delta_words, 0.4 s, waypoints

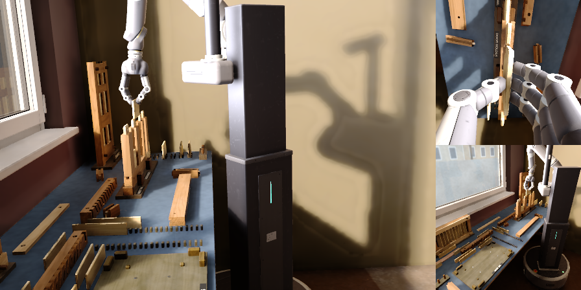R -365 182 1869, -7 100 -5, -100 -8 -4, 4, tips 0 -15 176, 30 13 178, 0 12 178, -30 11 178. Base. Camera 529, -1 21 98, 100 4 0

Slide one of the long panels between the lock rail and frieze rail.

R down 141 tipaway 0 close 4t500512495i500495498m500493497r500493497
